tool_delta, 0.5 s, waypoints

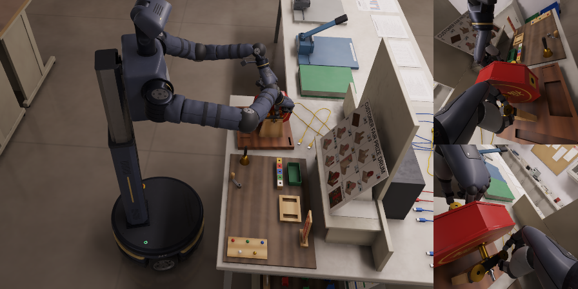R 333 1358 1496, 0 100 -1, 81 1 59, 9, tips 13 30 124, 16 63 125, 6 44 70, -10 40 62, -21 40 55. L 268 1359 1645, 0 100 1, -53 -1 85, 8, tips 16 -31 124, 16 -63 125, 7 -44 68, -9 -40 60, -20 -39 54. Base. Camera 1535, 1 73 69, 100 -2 0

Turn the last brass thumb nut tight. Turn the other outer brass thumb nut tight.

R500501499499500518491t504515496i501487496m500500495r500500496l500500497 L500499499501500518492t500485496i502515495m500500495r499499497l500498497 B500500500
